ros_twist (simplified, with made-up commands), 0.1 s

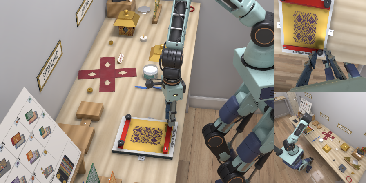R 438 149 52, 1 0 -100, 5 -100 0, 32. Base. Camera 739 1319 1157, -11 -77 -63, -99 17 -3

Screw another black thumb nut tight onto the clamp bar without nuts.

twist: {linear: {x: -0.004, y: -0.001, z: 0.001}, angular: {x: 0.02, y: 0.03, z: 0.49}}
gripper: {position: 0.010}
cmd_vel: {linear: {x: 0.000, y: 0.000}, angular: {z: 0.00}}
